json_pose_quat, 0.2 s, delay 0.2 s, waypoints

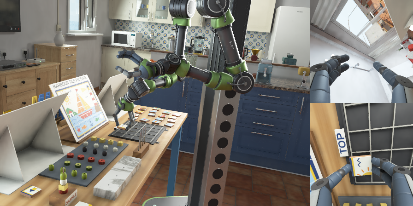R 398 -39 45, 6 -3 -100, -88 46 -7, 45, tips 0 -32 145, 12 30 147, -12 30 147. L 463 274 429, 97 4 22, 12 76 -64, 54, tips 0 36 146, 12 -35 146, -12 -35 146. Base. Camera 578 1464 588, -22 -94 -26, -98 20 9
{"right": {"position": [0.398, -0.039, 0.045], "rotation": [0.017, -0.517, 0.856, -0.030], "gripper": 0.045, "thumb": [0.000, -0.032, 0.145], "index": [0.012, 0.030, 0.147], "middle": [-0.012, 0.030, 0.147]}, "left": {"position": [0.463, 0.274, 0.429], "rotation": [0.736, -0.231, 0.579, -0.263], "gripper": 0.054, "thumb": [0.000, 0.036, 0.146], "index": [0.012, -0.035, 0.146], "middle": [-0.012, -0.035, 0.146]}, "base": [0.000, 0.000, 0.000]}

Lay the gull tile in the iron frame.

{"right": {"position": [0.398, -0.039, 0.035], "rotation": [0.016, -0.511, 0.859, -0.026], "gripper": 0.030, "thumb": [0.000, -0.028, 0.145], "index": [0.012, 0.028, 0.146], "middle": [-0.012, 0.028, 0.146]}, "left": {"rotation": [0.735, -0.233, 0.579, -0.266], "gripper": 0.055, "thumb": [0.000, 0.037, 0.146], "index": [0.012, -0.036, 0.146], "middle": [-0.012, -0.036, 0.146]}}
